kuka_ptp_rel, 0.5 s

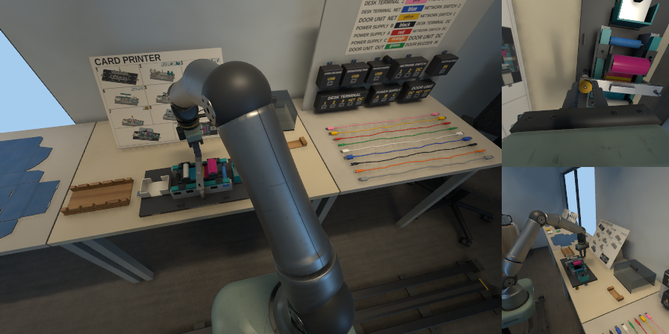R joints -23 37 -1 86 1 57 100, 578 220 110, 0 0 -100, -98 -21 0, 25. Torso joints 444. Base. Head -11 50. Camera 7 135 671, 62 -13 -77, -20 -98 0

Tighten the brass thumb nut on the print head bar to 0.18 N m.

PTP_REL {A1 0.00, A2 -0.03, A3 -0.02, A4 0.04, A5 0.07, A6 -0.03, A7 0.11}
GRIP(36.4)
